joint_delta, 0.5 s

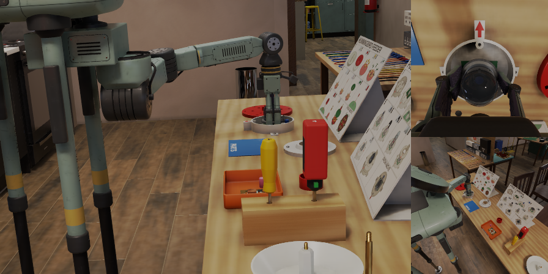R joints -89 94 86 73 88 95 15, 607 487 835, 0 0 -100, 0 100 0, 71. Torso joints 602. Base. Camera 491 -1420 1291, -5 96 -26, 100 4 -6

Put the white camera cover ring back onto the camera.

R500500500501500500500514 B500500500
